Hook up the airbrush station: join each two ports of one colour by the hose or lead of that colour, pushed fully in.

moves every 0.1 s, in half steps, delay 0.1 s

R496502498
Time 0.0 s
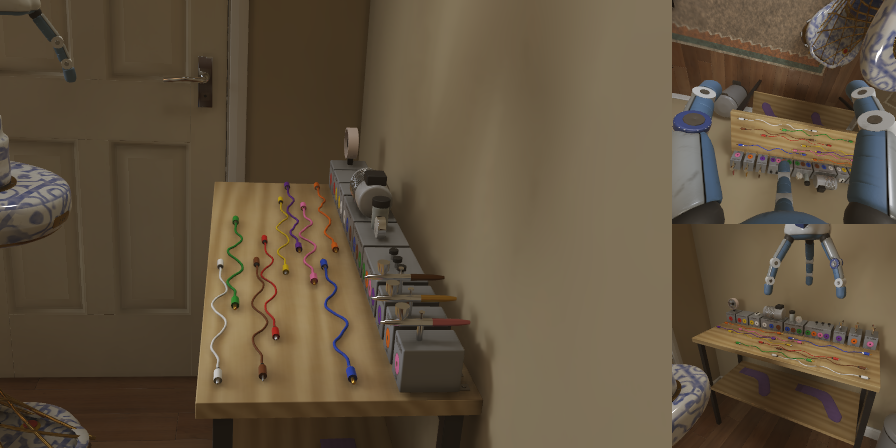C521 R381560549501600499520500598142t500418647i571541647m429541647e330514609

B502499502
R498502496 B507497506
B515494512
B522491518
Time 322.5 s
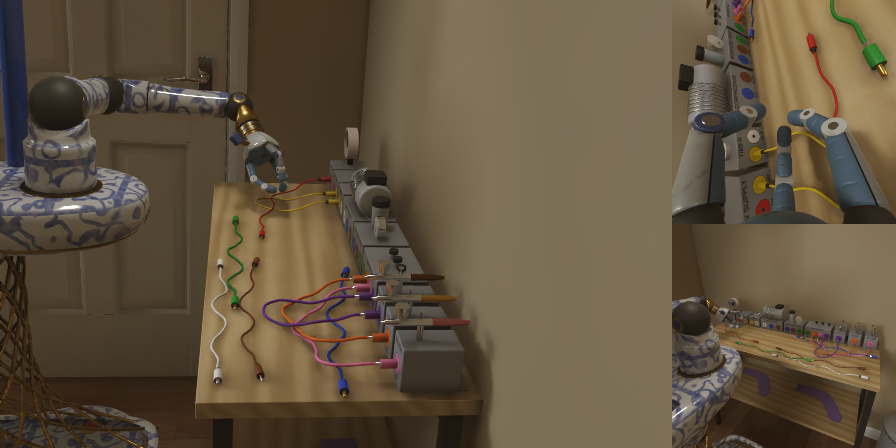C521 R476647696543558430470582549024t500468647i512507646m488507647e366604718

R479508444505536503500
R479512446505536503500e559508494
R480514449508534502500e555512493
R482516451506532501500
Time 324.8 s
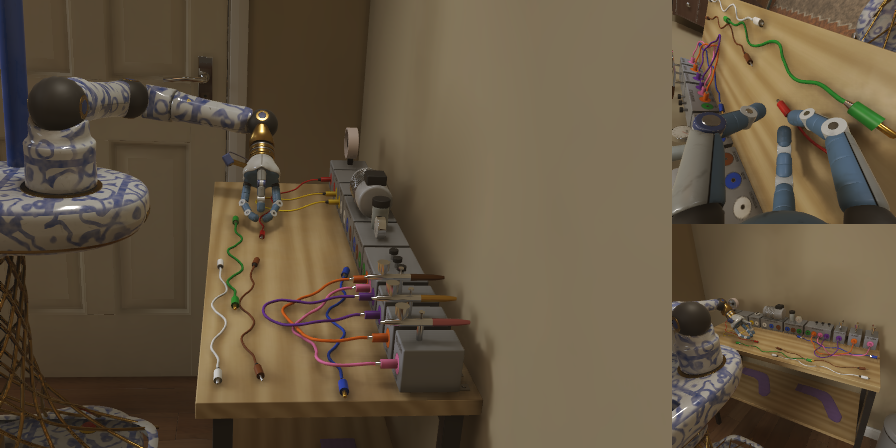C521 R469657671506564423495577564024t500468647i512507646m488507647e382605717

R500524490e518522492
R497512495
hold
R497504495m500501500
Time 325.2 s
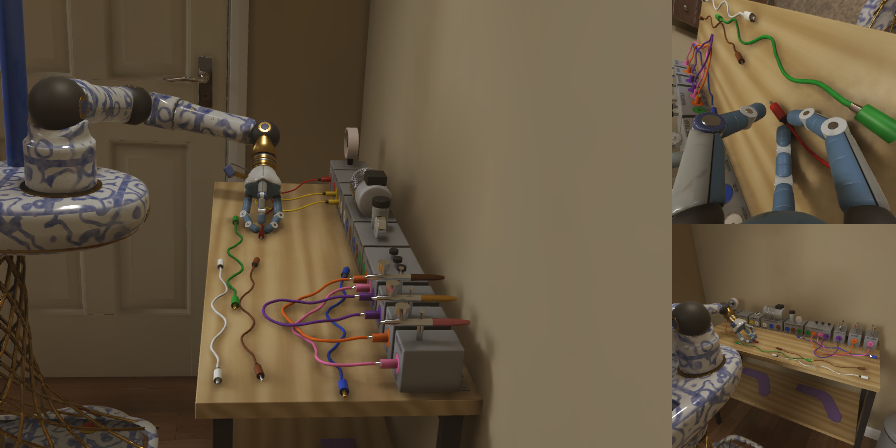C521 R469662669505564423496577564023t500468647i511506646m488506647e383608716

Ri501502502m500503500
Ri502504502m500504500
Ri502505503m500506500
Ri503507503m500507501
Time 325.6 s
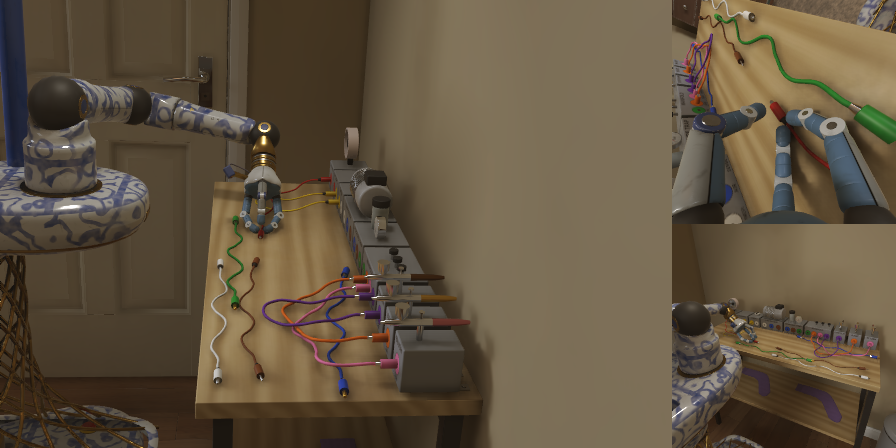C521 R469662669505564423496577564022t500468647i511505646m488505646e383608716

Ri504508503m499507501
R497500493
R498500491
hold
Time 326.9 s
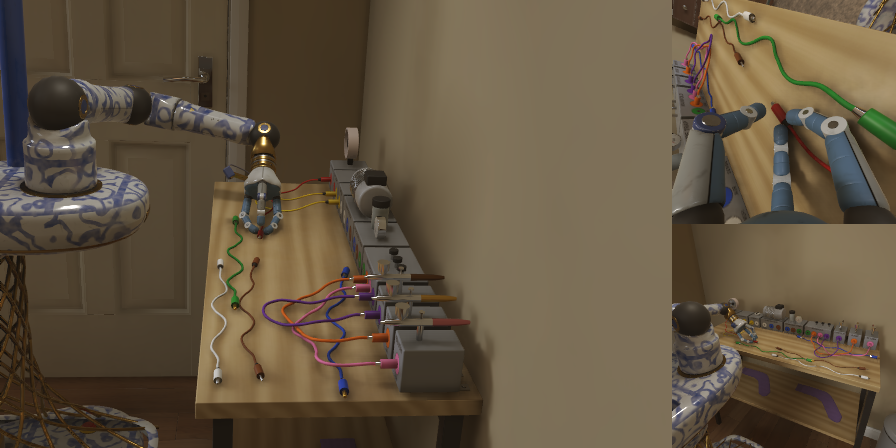C521 R469663668504564423496577564023t500468647i512505646m487503648e383608716

Ri487500499m515500494
Ri485500497
Ri481499493
Ri478499489
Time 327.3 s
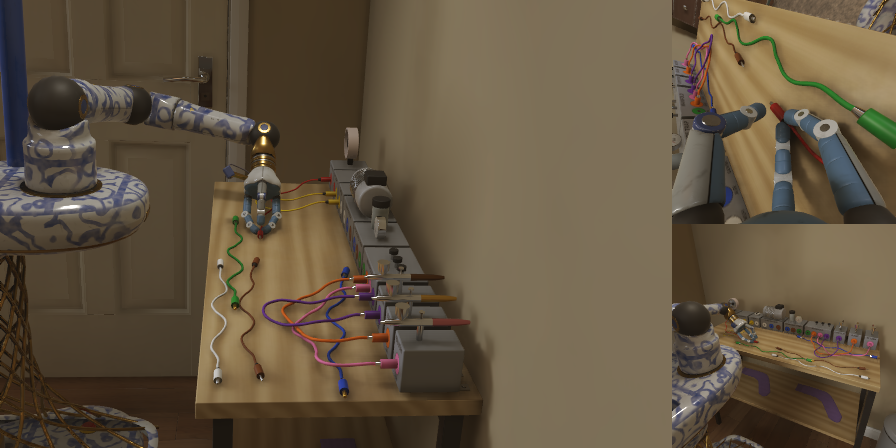C521 R469662668504564423496577564017t500468647i509503649m491503648e383608716

Ri481502490
hold
hold
R498502498
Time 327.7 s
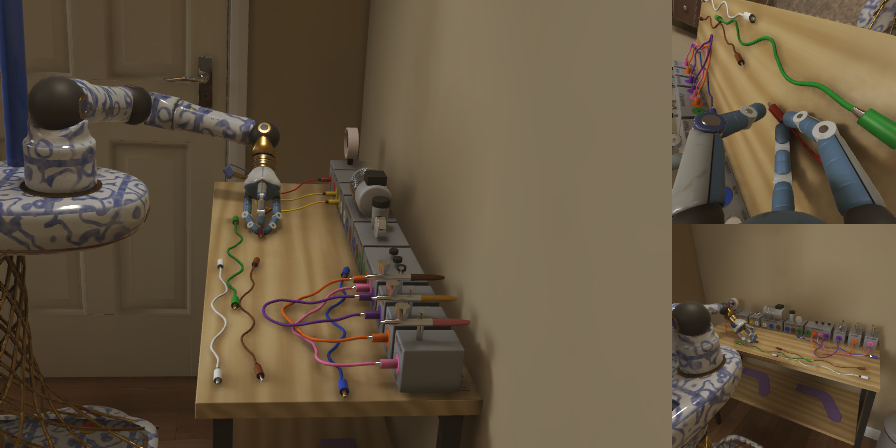C521 R469663668504564423496577564017t500468647i506504648m490503648e383608716

hold
hold
R498484498
R498468498
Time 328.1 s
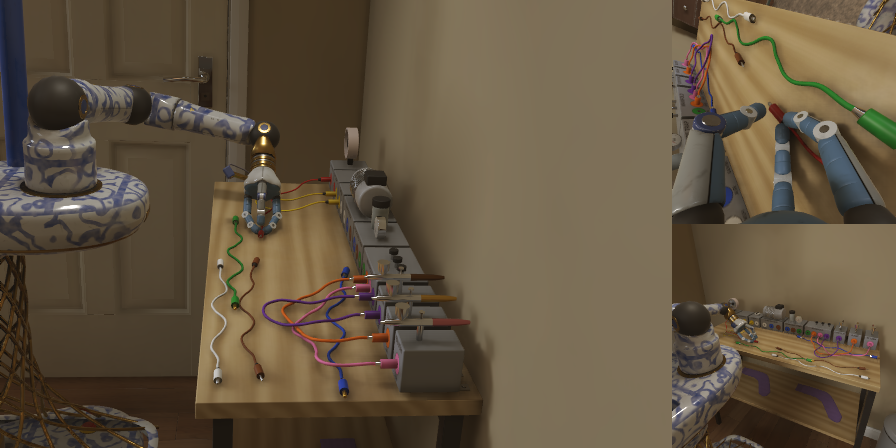C521 R469663668504564423496577564017t500468647i506504648m490504648e383608716

R498464498i502497498
R498470498i504493497e511496498
R497482495i506491496e513506497
R497494495i500492495
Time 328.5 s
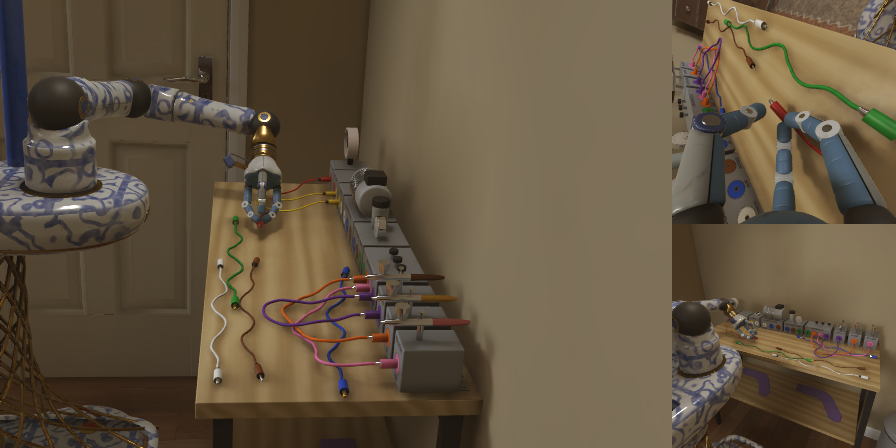C521 R469656668505564423496577564016t500468647i509504647m495504646e383604717

Ri493496495
Ri490502498
Ri493506501
Ri496506502
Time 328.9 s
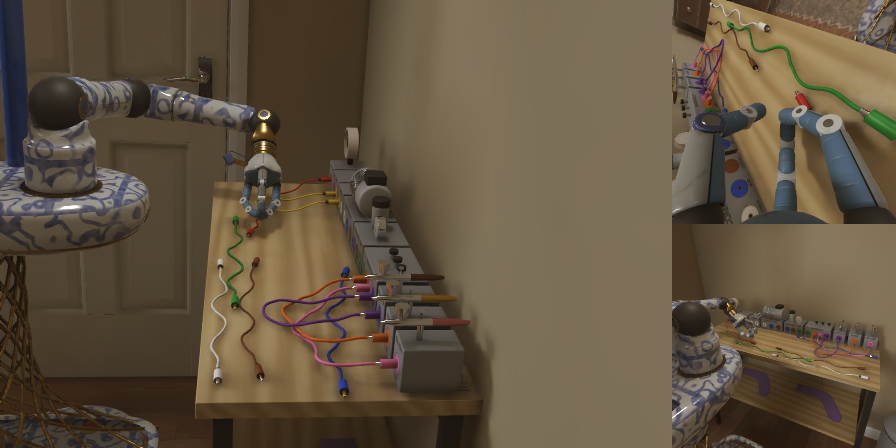C521 R469655668505564423496577564015t500468647i509496643m501505644e383604717

hold
Ri503508502m489500502
hold
Rm491500501
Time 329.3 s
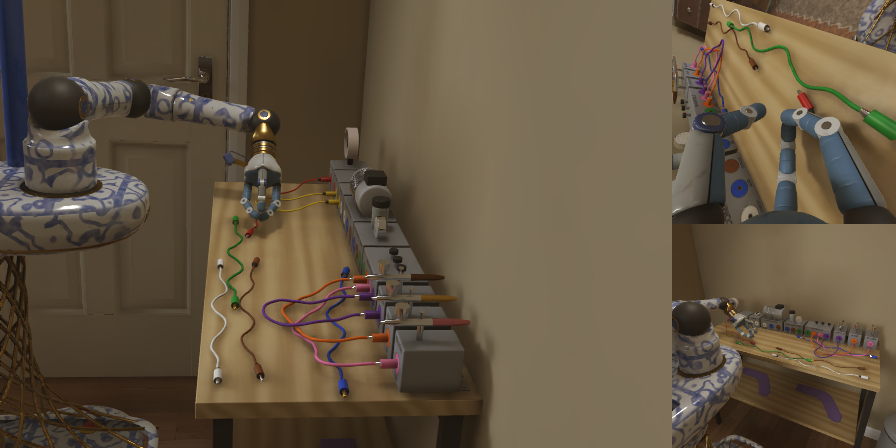C521 R469655668505564423496577564016t500468647i509501646m497507646e383604717

hold
hold
hold
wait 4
R497480514
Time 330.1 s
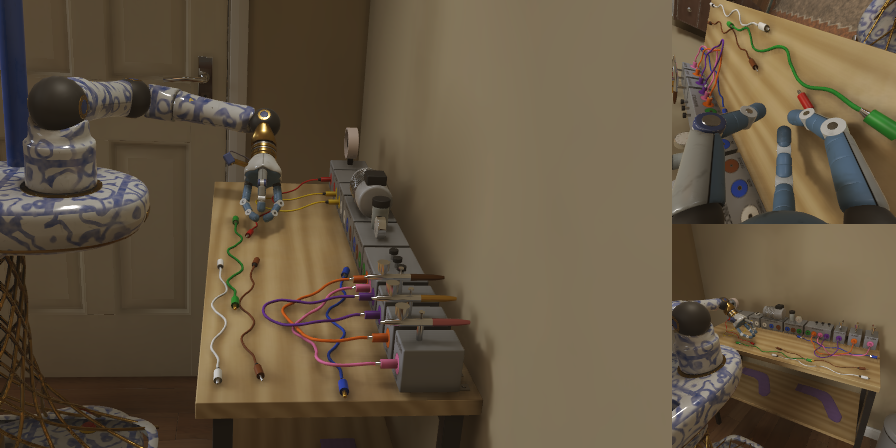C521 R469655668505564423496577564023t500468647i512507647m488507647e383604717

R496464530
R494484536502498500500
R495510534
R494514519
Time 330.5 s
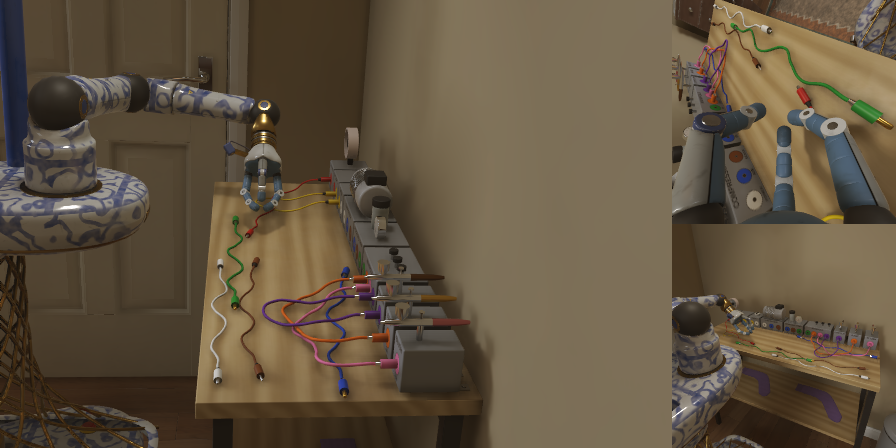C521 R469650674505564424496577564023t500468647i512507647m488507647e382601717

R497506505
hold
R499502496
hold
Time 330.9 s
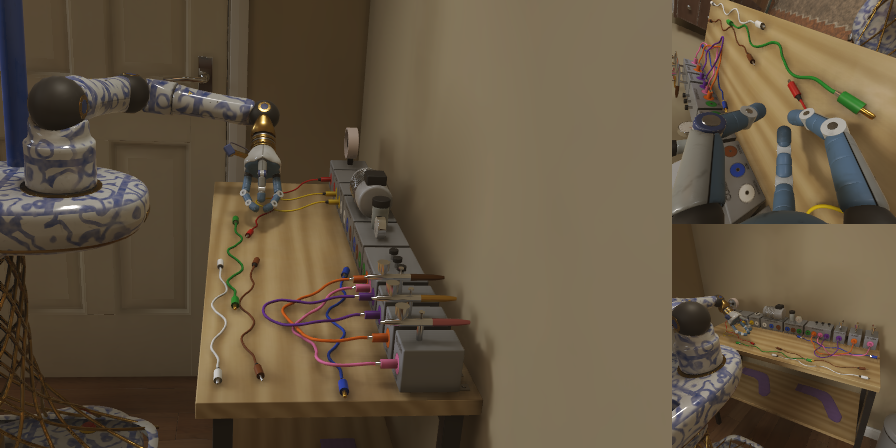C521 R468652677505564424495577564023t500468647i512507647m488507647e382601717

hold
R490506479500506498500e522522494
R483512464500514498500
R481516455500520500500
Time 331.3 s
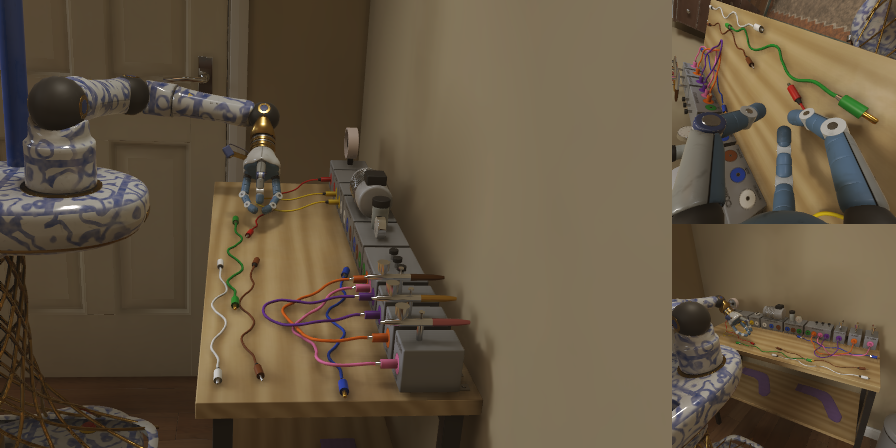C521 R467653674503564423498577564023t500468647i512507647m488507647e382602717

R481518455500520500500
R484524462500520500500
R487526473500518500500
R493524484500512500500
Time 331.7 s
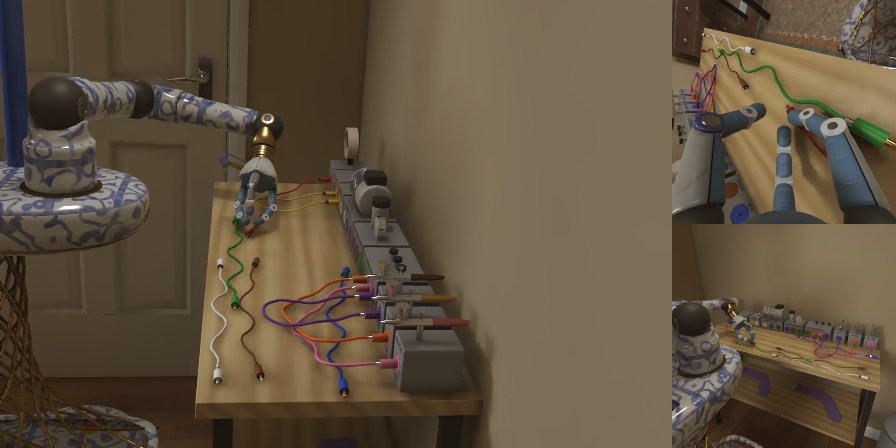C521 R463657666491564424508577564023t500468647i512507647m488507647e385604716

R497520493500508500500e527520489
R509512496502498500500e522520491
R520504494502488500500
R522502492500484500500
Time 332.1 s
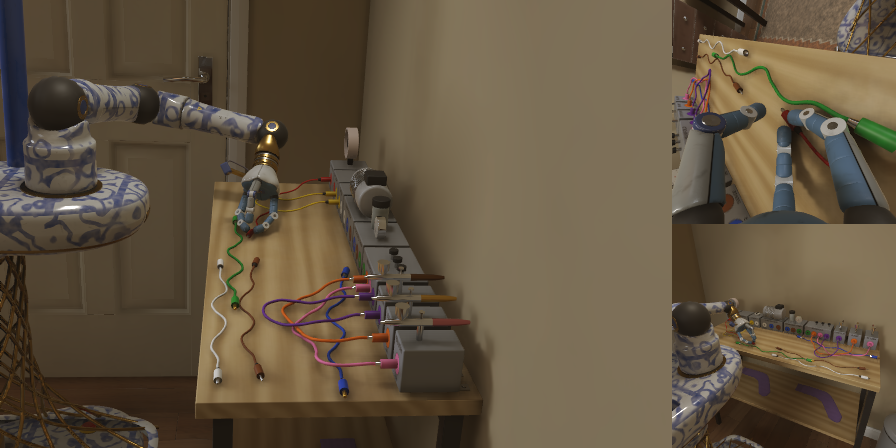C521 R465661665490564424509577564023t500468647i512506647m488507647e388607715

R522500492500484500500
R522500492502484500500i500501499
R522500494502484498500i500502499
R512500503500490498500i500501500
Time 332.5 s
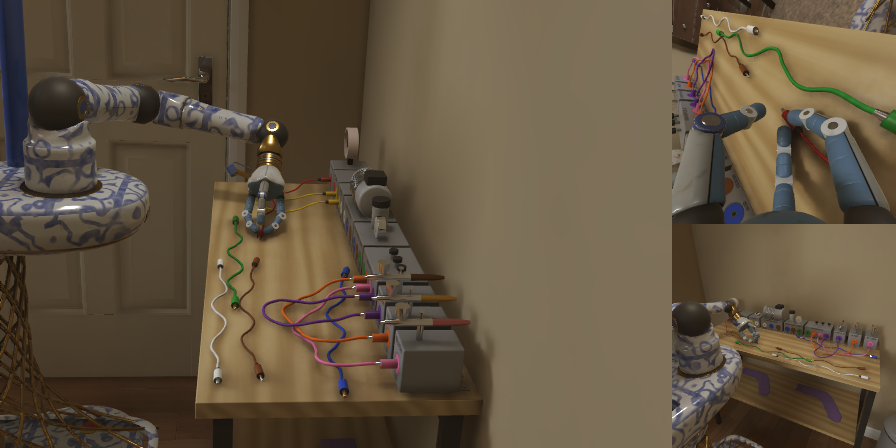C521 R470660664498564423501577564023t500468647i512507646m488507647e389607715

R502498511
R497502514500498500500i500500501
R497506512
R498510510
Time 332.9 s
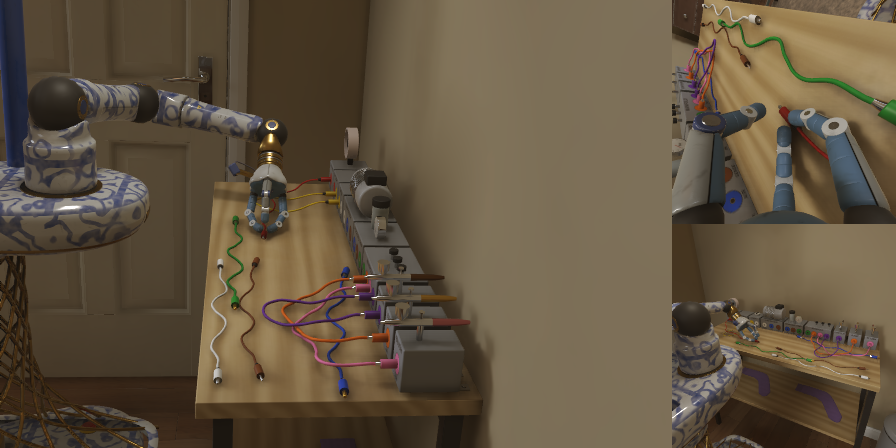C521 R472661666501564423499577564024t500468647i512507647m488507647e388606715

R499512506
R498510502
R498506500
R498506498i500501500
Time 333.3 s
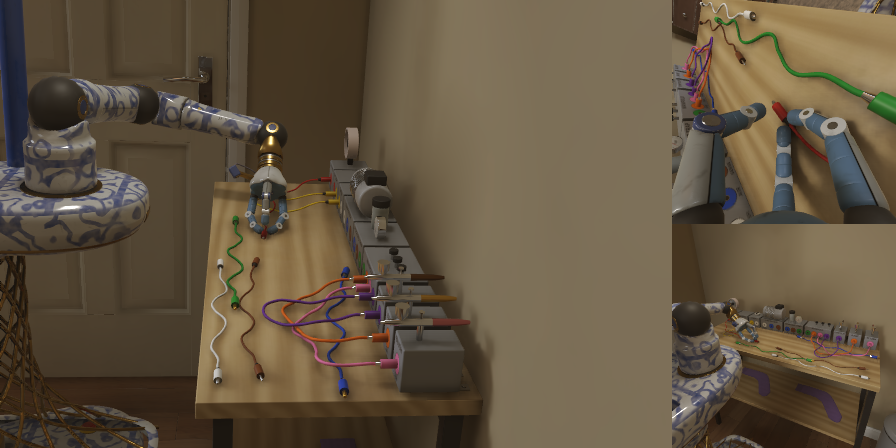C521 R472662668501564423499577564023t500468647i512506647m488506646e388607715

Ri500502500e514516493
Ri499505500m500503501
Ri499507500m500505501
Ri492502499m507501500
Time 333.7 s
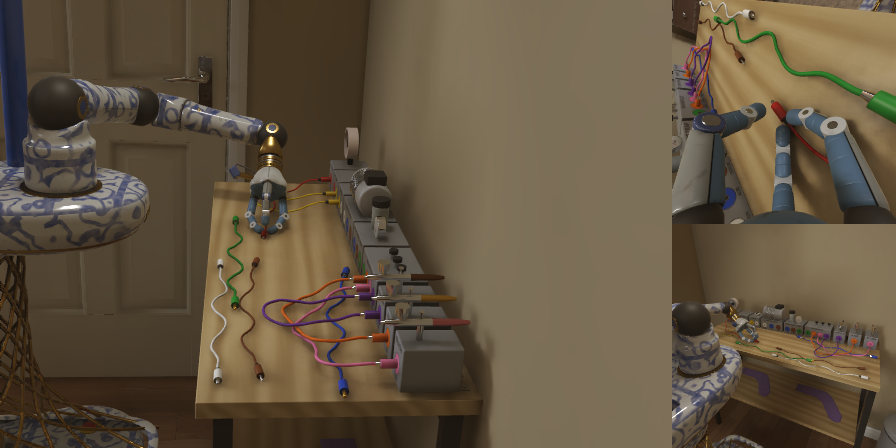C521 R472663668501564423499577564022t500468647i512505646m489505646e388608715

Ri487499499m512498499
Ri487499499m513499499
Ri487499499m515498497
Ri484498495m519497492
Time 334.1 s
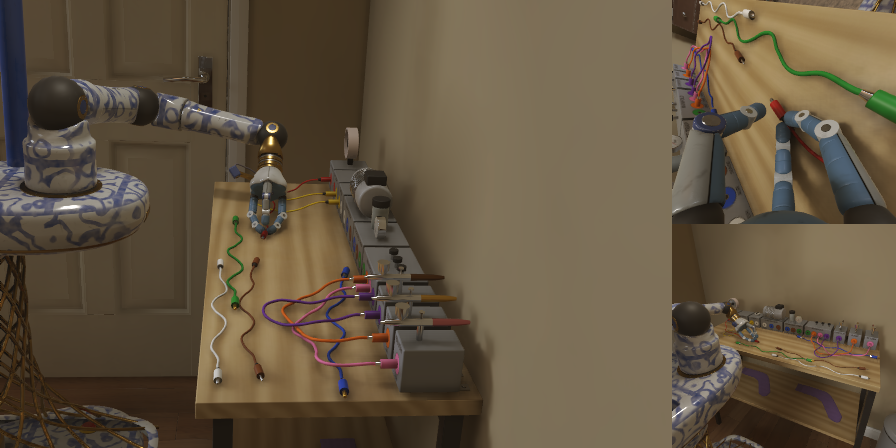C521 R472662668502564423499577564017t500468647i508504648m491503649e388608715

Ri482498491m519498489
Ri485500492m515503492
Ri489504494m513507494
R497502495i491507495m512509494
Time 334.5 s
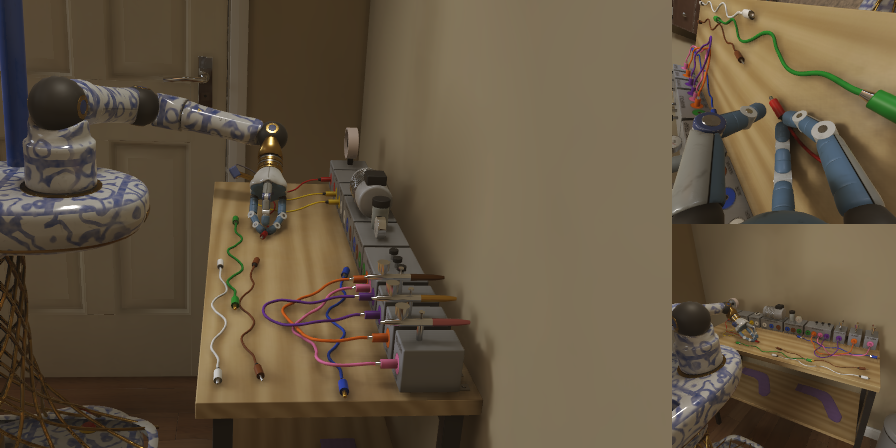C521 R472663668501564423499577564016t500468647i507503648m492503648e388608715

Ri493508495m512510494
hold
hold
hold
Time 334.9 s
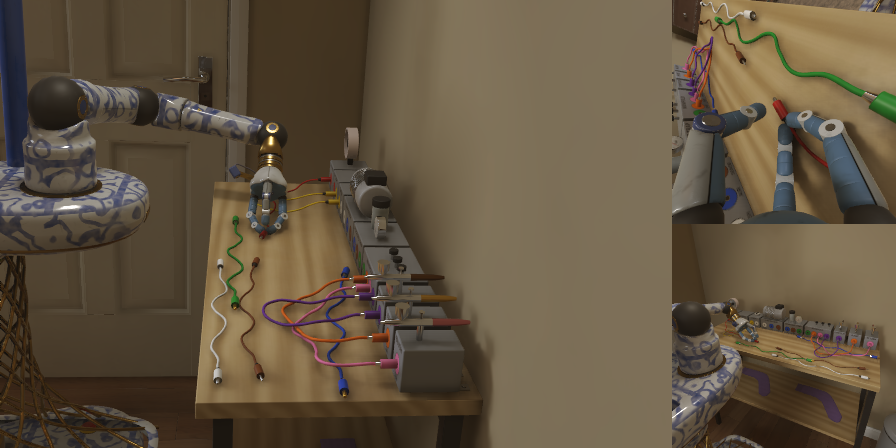C521 R472662668501564423499577564019t500468647i508507646m492507646e388608715

hold
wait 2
R497488497
R497472497
R498464498
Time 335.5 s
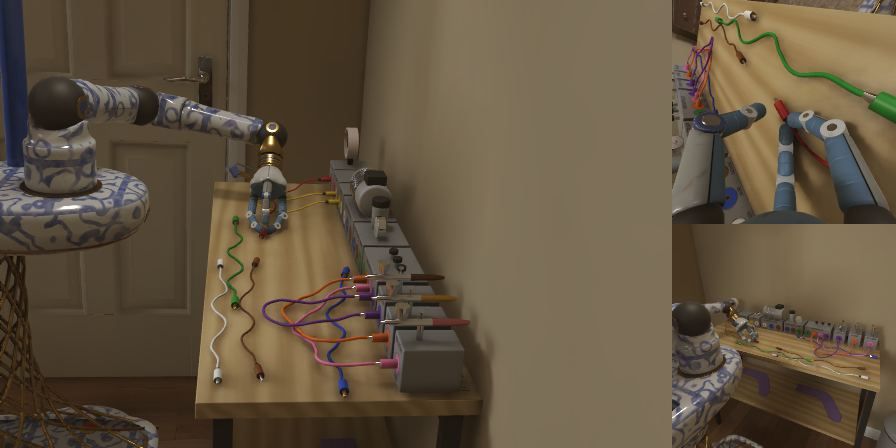C521 R472661668501564423499577564023t500468647i509510647m493510647e388607715

R498468498i495488498m503484497
R498480498m504483496
Ri495491498m504487496e513512495
Ri496499499m504497498
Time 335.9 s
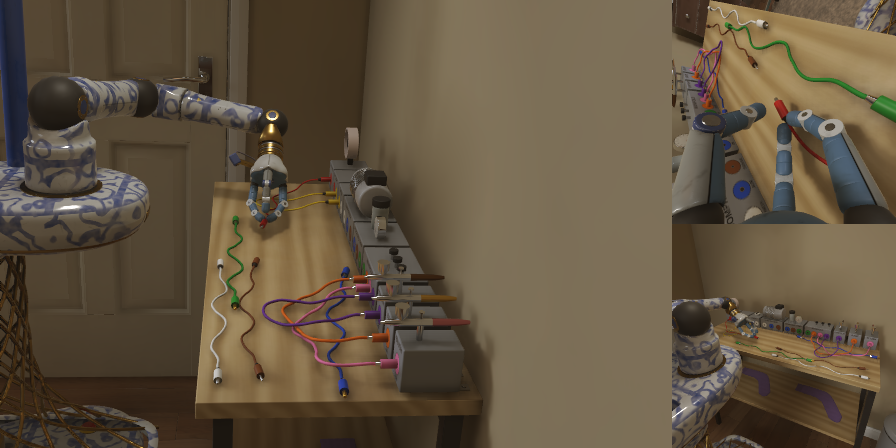C521 R472655668501564423499577564018t500468647i509504647m492502646e387603716

Ri498498499m501499500
Ri496493498m503491497
Rm503490496
Rm503492496
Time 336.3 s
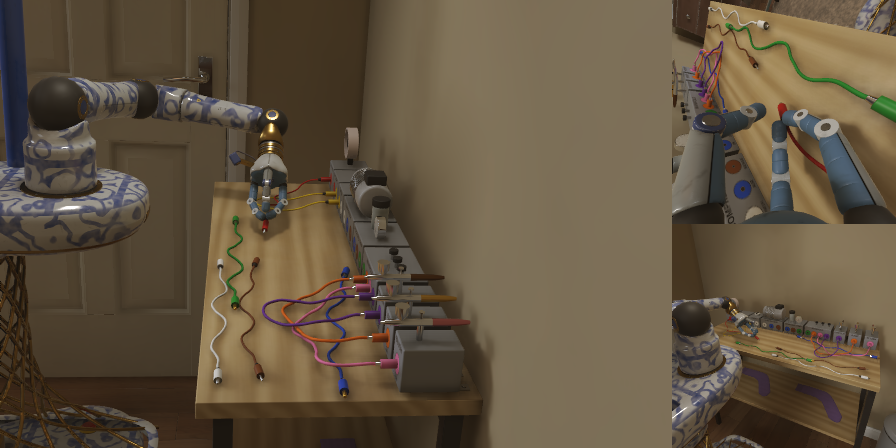C521 R472655668501564423499577564016t500468647i507500646m493495645e387604716

hold
R497504495i498499499
R497520495
R497536497
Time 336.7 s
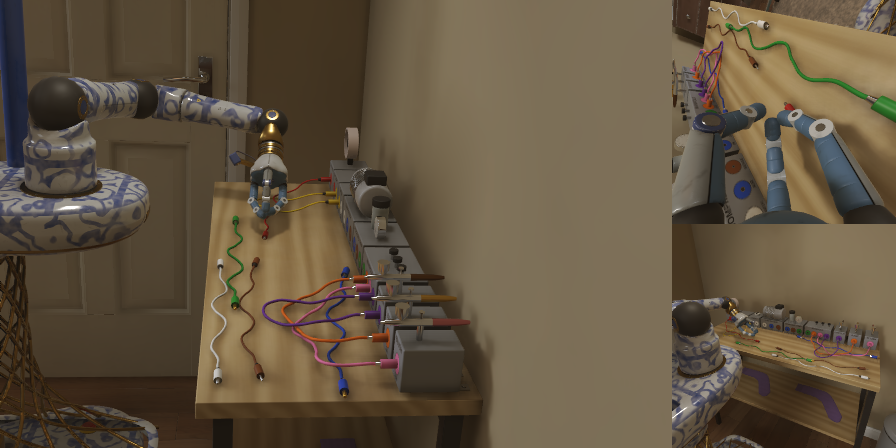C521 R472655668501564423499577564019t500468647i505496645m495487641e387605715

R498536498
R498526498
R497514497
hold
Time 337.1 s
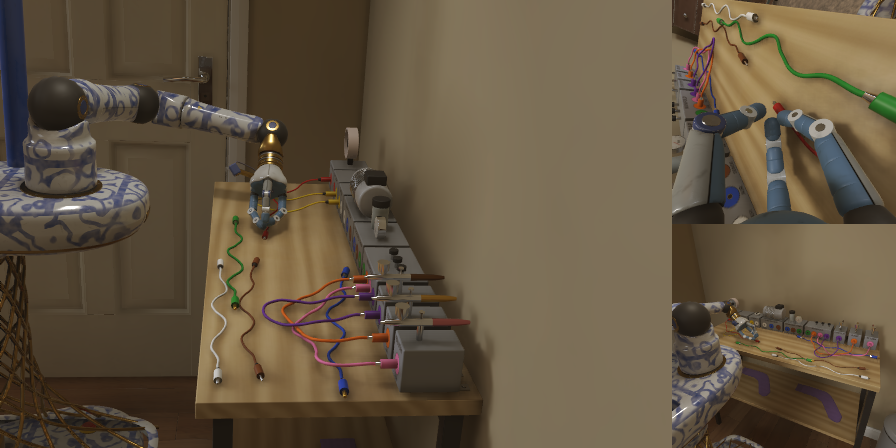C521 R472661668501564423499577564019t500468647i505496645m495487641e388607715

hold
hold
Ri506510501m494517505
Rm493519505
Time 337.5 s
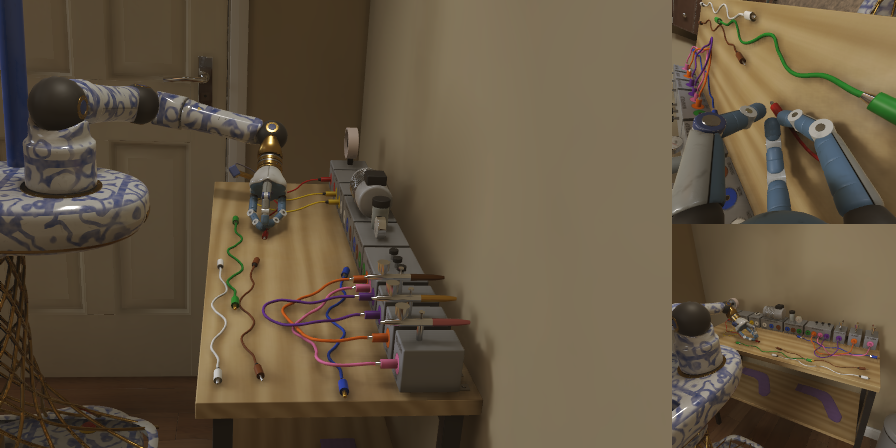C521 R471662668501564423499577564019t500468647i505496645m495487641e388607715

hold
R498502498m495512503
Rm496508502
Ri501501500m499502501
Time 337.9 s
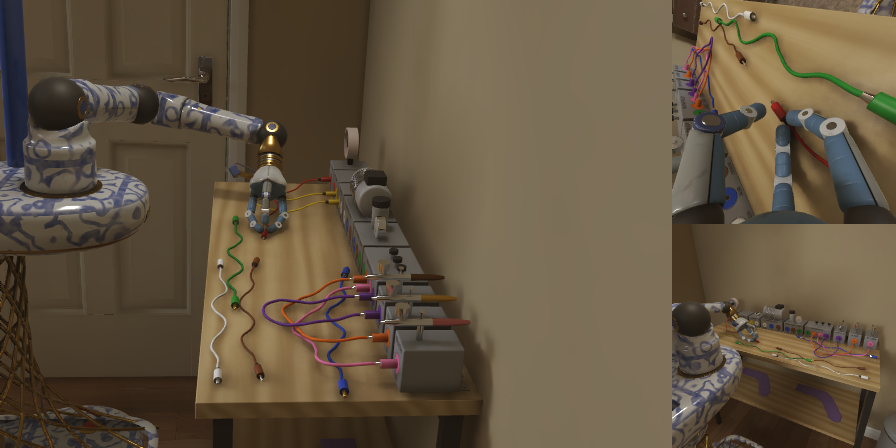C521 R472662668501564423499577564022t500468647i511506646m489506646e388607715

Rm499500501
Rm499499501
Rm499498501
hold
Rm501500499
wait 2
R497496497
R494494499
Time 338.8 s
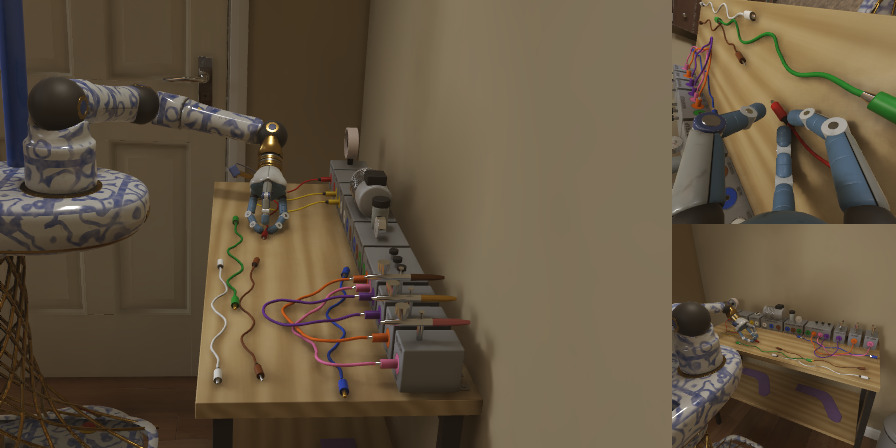C521 R472662668501564423499577564023t500468647i512507646m488506646e388607715

R495502497
R497510495e512520492
R497510495
hold
